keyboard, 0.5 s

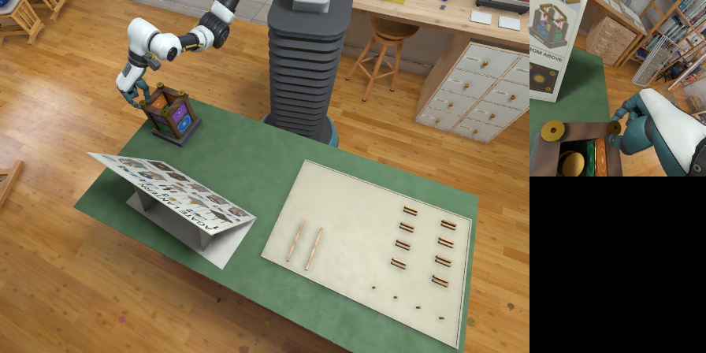R -449 652 644, -1 100 -2, -84 -2 -55, 10, tips 11 27 125, 19 61 126, 7 45 70, -10 41 62, -21 40 56. Base. Camera 823, -3 88 47, 100 4 0

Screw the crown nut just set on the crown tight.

> z8 thumb -5 -18 3 index -1 19 4
